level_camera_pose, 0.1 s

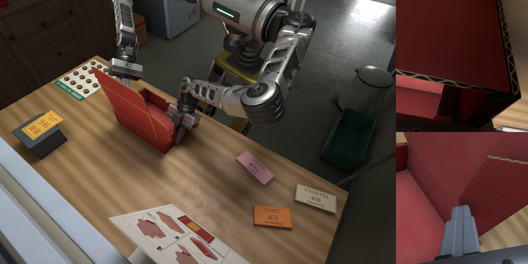R -252 558 585, 1 51 -86, -79 -52 -32, 0. L -74 675 487, -29 87 -40, 81 0 -59, 9. Base. Camera 699, 1 79 61, 100 -1 0
R437639396501551414421448468000 L482669372471587460581500441009 B500500500

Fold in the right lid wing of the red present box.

R435639390501552414422447467000 L481670372469586459580500440000
